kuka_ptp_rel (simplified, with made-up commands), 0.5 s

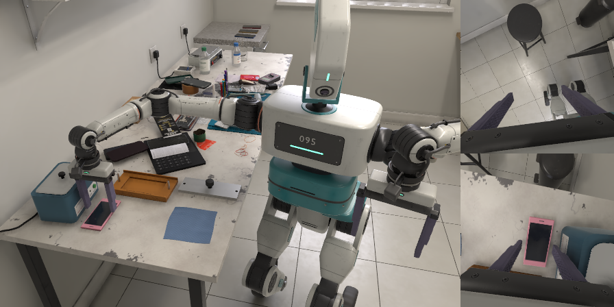R joints 102 75 -102 71 -87 90 -22, 447 -578 40, 0 0 -100, 30 -95 0, 80. L joints -21 128 45 116 129 -89 48, 350 267 210, 0 0 -100, 0 -100 0, 128. Torso joints 205. Base. Camera 1065 264 854, -73 -41 -54, -49 87 -1

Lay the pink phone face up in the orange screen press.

R: PTP_REL {A1 -2.63, A2 -0.60, A3 -0.56, A4 -0.86, A5 0.50, A6 -2.99, A7 -0.30}
R: GRIP(56.3)
